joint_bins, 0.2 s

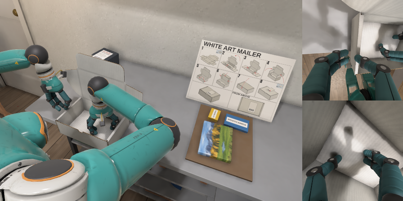R joints 67 31 -65 95 -114 88 125, 425 -33 820, 3 5 -100, -62 79 2, 52, tips 0 -36 146, 12 34 146, -12 34 147. L joints 55 50 -44 111 -104 92 -29, 409 140 892, 0 -21 -98, -3 -98 21, 13, tips 0 13 142, 12 -18 146, -12 -18 146. Torso joints 486. Base. Camera -47 -401 1503, 71 24 -67, 37 -93 5

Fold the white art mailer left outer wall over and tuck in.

128 128 128 128 128 128 128 110 128 128 128 128 128 128 128 128 128 128 128 128 128 128 128 128 45 128 130 129 128 128 128 128 128 128 128 128 128 128
